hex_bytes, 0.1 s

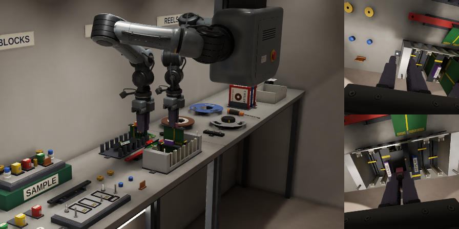R 14 608 1949, 0 100 0, 52 0 86, 11. L -110 594 1838, 0 100 0, 51 1 86, 24. Base. Camera 1626, 0 28 96, 100 -1 0

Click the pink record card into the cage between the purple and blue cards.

7FD7FF87A800800800FFE800800800800800800BE9800800800
